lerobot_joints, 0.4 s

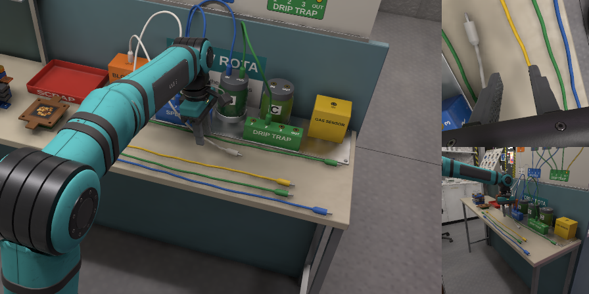R joints -8 12 91 -11 78 -83, 770 64 87, 1 -18 -98, -100 -6 0, 32. Camera -41 -331 860, 69 29 -67, 45 -89 7
{"j1.pos": -8.4, "j2.pos": 12.0, "j3.pos": 91.4, "j4.pos": -10.8, "j5.pos": 77.7, "j6.pos": -82.9, "grip.pos": 29}

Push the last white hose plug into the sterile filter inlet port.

{"j1.pos": -6.3, "j2.pos": 15.1, "j3.pos": 91.4, "j4.pos": -21.0, "j5.pos": 69.0, "j6.pos": -99.0, "grip.pos": 29}
